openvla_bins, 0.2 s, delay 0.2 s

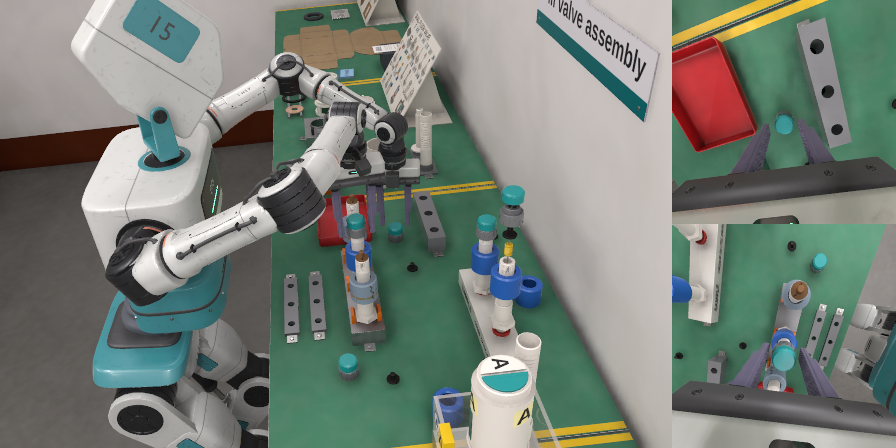R 44 9 1360, 9 82 57, -98 16 -7, 56. L 151 -11 1624, 9 82 57, 99 -1 -14, 52. Base. Camera 994, -8 -82 -57

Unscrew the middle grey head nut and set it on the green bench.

128 128 128 128 128 128 67 128 128 128 128 128 128 104 128 128 128
